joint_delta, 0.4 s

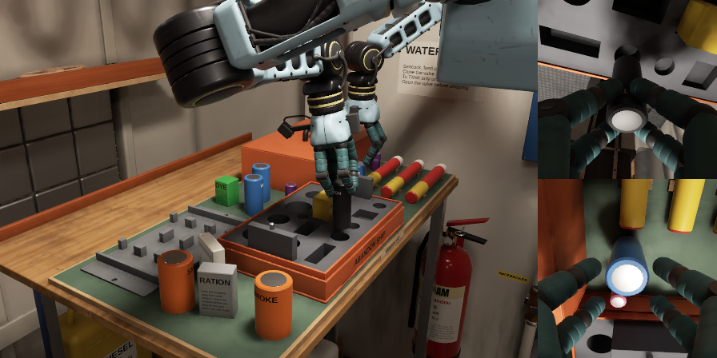R joints 87 63 -122 115 -108 60 52, 381 -271 1018, 0 -1 -100, -100 -9 0, 39, tips 19 -28 131, 19 28 131, -19 27 131, -19 -28 131. L joints 64 26 -94 115 -105 83 14, 281 17 1058, -22 -5 -97, 27 -96 -1, 5, tips 19 10 130, 19 -11 130, -19 -12 130, -19 12 130. Torso joints 935. Base. Camera -77 761 1382, 53 -77 -36, -83 -56 -1

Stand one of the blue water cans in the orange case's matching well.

R482469479463498463503489t500508500i500492500m500491500r500508500 L466490458464431454488495t499490496i501518491m501517492r501484493 B500500500
